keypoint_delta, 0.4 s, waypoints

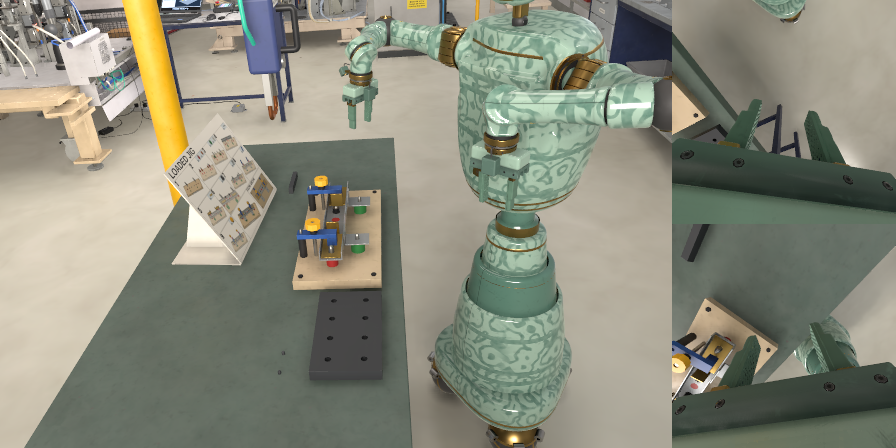R 24 625 1676, -7 100 5, 67 1 74, 60. L 296 610 1098, -1 100 1, 72 1 -70, 52. Base. Camera 1693, -4 50 86, 100 8 0

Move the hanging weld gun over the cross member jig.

R486417585469487497411486531 L500500500 B500500500
